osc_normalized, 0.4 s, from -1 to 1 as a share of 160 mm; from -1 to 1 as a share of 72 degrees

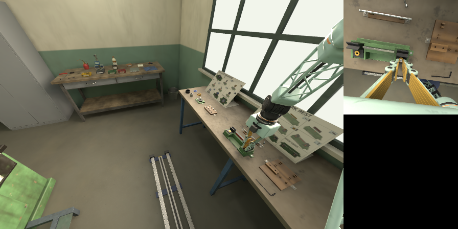R 706 43 77, 0 1 -100, -66 -75 0, 13. Base. Camera 55 252 728, 68 38 -63, 49 -87 0

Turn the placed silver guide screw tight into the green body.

[-0.024, -0.043, 0.004, -0.004, -0.004, 0.488, 0.86, 0.000, 0.000, 0.000]
